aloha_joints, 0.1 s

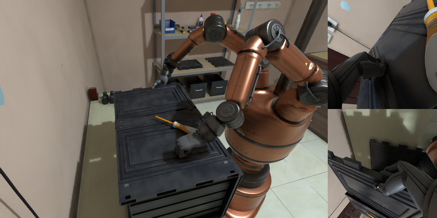R joints -14 57 -55 95 -80 -66 -135, 609 -222 299, 71 71 -1, 1 -2 -100, 13, tips 12 22 104, 18 48 106, 1 48 105, -10 48 102. L joints -34 60 -69 100 119 36 -103, 617 249 305, 21 -1 -98, -98 0 -21, 0, tips 29 -55 85, 17 -36 53, 5 -33 54, -8 -32 49. Torso joints 287. Camera 776 612 788, -21 -78 -59, -97 26 1
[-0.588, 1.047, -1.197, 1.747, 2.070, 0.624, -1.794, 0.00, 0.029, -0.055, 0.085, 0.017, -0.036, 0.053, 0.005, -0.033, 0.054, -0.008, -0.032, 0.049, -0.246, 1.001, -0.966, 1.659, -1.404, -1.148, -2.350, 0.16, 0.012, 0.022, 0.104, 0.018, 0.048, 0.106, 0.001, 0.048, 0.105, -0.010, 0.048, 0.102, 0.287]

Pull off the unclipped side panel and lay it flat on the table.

[-0.584, 1.059, -1.194, 1.749, 2.085, 0.626, -1.809, 0.00, 0.029, -0.049, 0.090, 0.017, -0.036, 0.053, 0.005, -0.033, 0.054, -0.008, -0.032, 0.050, -0.280, 1.070, -1.069, 1.648, -1.341, -1.244, -2.329, 0.00, 0.015, 0.065, 0.078, 0.016, 0.024, 0.093, 0.004, 0.037, 0.099, -0.009, 0.039, 0.099, 0.287]
